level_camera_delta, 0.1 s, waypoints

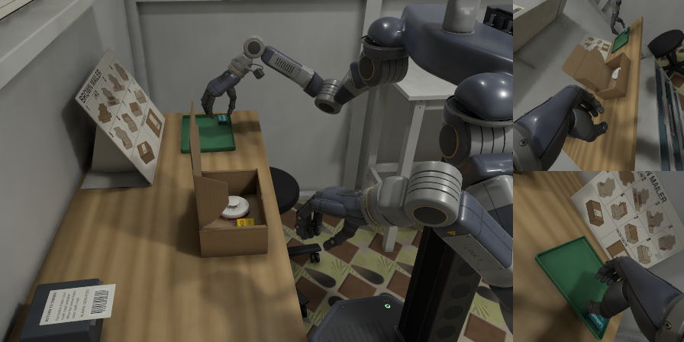R -115 603 1327, -6 99 13, -90 0 -43, 46, tips 15 16 124, 21 77 125, 4 77 125, -13 78 122, -28 80 109. L 116 505 593, -29 95 9, 61 26 -75, 17, tips 15 -31 124, 21 -63 125, 4 -64 125, -13 -64 122, -28 -66 109. Base. Camera 678, 0 53 85, 100 0 0

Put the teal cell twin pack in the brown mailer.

R496505537501518500500t500500500i501499500m500500500r500500500l500500500 L500500499500499500501t500501500i500500500m500501500r500500500l500501500 B500500500
